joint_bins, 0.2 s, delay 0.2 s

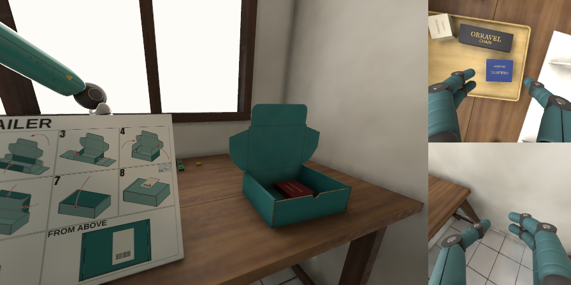R joints 46 63 -32 114 -146 69 -37, 589 -285 177, 78 0 -63, 1 -100 1, 30, tips 0 -24 145, 12 23 147, -12 23 147. L joints 87 123 -116 105 -66 40 -121, 278 597 85, 25 -7 -97, -25 -97 0, 84, tips 0 51 146, 12 -50 147, -12 -50 147. Torso joints 478. Base. Head 46 14. Camera 173 67 282, 68 69 -24, 72 -70 0

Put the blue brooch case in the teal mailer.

128 128 128 128 128 128 128 61 128 128 128 128 128 128 128 128 128 126 123 123 126 130 120 126 172 128 128 128 128 128 128 128 128 128 128 128 128 128 128 128
